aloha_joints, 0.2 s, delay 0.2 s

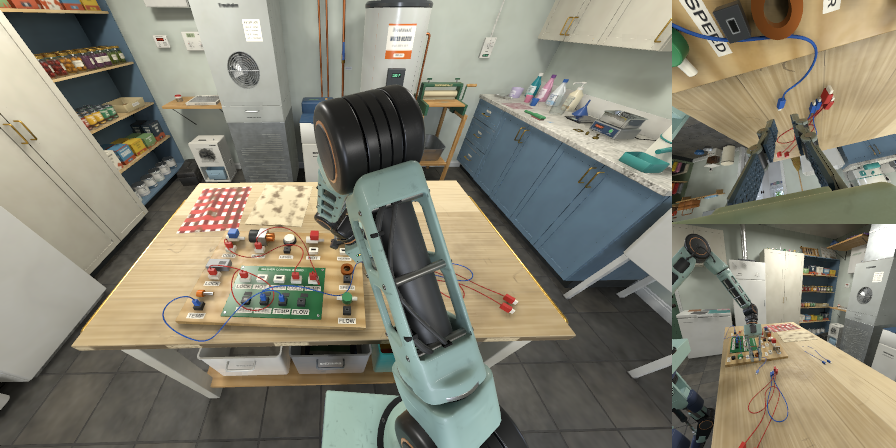R joints -33 36 -12 113 -36 53 138, 448 9 80, 2 -61 -79, 100 4 0, 27. Torso joints 412. Base. Camera 3 140 674, 73 5 -68, 6 -100 0
[-0.579, 0.627, -0.201, 1.968, -0.635, 0.924, 2.417, 0.19, 0.412, 0.000, 0.000, 0.000]

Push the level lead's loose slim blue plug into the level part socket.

[-0.515, 0.749, -0.214, 1.739, -0.437, 1.138, 2.471, 0.19, 0.412, 0.000, 0.000, 0.000]
